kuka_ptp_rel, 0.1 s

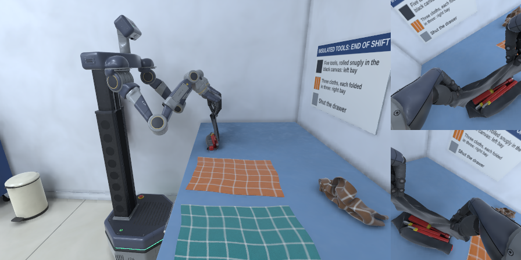R joints 18 49 -41 99 25 -95 37, 550 -76 1026, 2 19 -98, 100 4 2, 0, tips 15 40 125, 22 50 126, 4 49 125, -13 47 121, -28 49 110. L joints 18 46 -36 100 23 -96 32, 549 97 1022, 2 -19 -98, -100 3 -2, 0, tips 14 -45 124, 24 -46 124, 2 -49 126, -13 -47 122, -27 -49 109. Torso joints 602. Base. Camera 587 -1226 1282, -12 95 -30, 99 12 -4

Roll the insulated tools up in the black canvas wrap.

R: PTP_REL {A1 0.62, A2 -1.32, A3 -0.74, A4 2.44, A5 -1.18, A6 -0.68, A7 0.24}
L: PTP_REL {A1 0.60, A2 -1.62, A3 -0.55, A4 2.56, A5 -1.01, A6 -0.17, A7 0.11}
L: GRIP(0.3)
